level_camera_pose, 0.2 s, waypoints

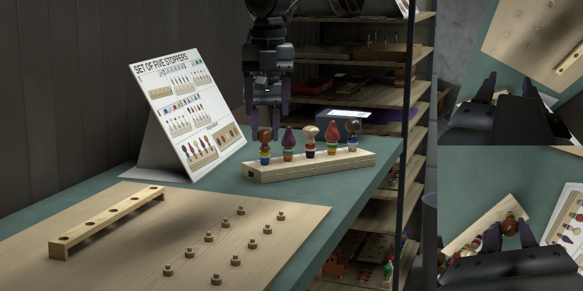R 104 337 1504, 0 100 0, -100 0 -1, 36. L 92 233 1276, 0 100 0, -100 0 7, 58. Base. Camera 439, 0 23 97, 100 1 0
R526584626500600500400500499036 L523558569500600500400500507058 B500500500

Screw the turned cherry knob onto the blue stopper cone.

R526585626500600500411500545000
